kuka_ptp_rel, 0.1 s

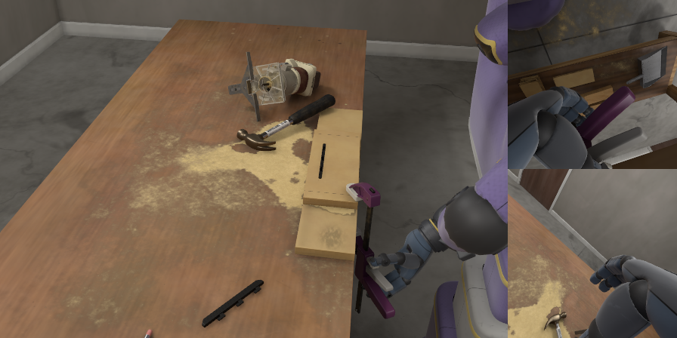R joints 114 17 -87 95 -106 90 -102, 505 -23 1258, 0 0 -100, 100 0 0, 83, tips 17 -11 104, 26 92 107, 7 92 107. L joints 47 19 -120 94 -6 -97 -34, 355 183 786, 88 48 0, -6 12 99, 59, tips 13 -4 106, 26 -79 107, 7 -79 107. Torso joints 428. Camera 433 971 1542, 15 -81 -56, -98 -18 -1

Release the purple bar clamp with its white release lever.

L: PTP_REL {A1 -0.76, A2 0.24, A3 -0.41, A4 1.51, A5 -0.75, A6 -1.72, A7 0.36}
L: GRIP(44.8)
L: SET_thumb({thumb_x 1.0, thumb_y 0.5, thumb_z 0.4})
